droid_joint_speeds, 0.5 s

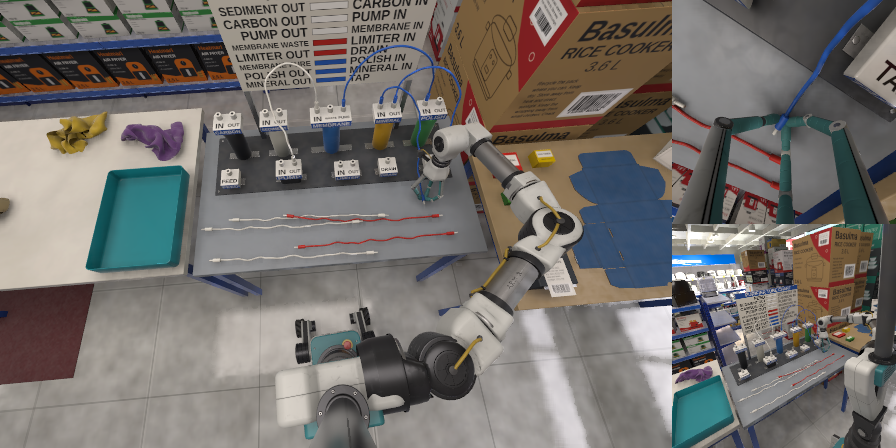R joints 103 60 -109 72 -81 85 -76, 575 -426 771, -14 1 -99, -7 -100 0, 7, tips 0 -13 199, 5 7 197, -5 6 197. Torso joints 243. Base. Camera 153 -18 1740, 35 -5 -93, -16 -99 0

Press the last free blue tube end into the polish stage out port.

[-0.15, -0.50, -0.10, -0.78, 0.11, 0.54, -0.53, 0.96, 0.000, 0.000, -0.002, 0.005, -0.004, 0.000, -0.004, -0.002, 0.002, 0.000, 0.000, 0.000, 0.000]
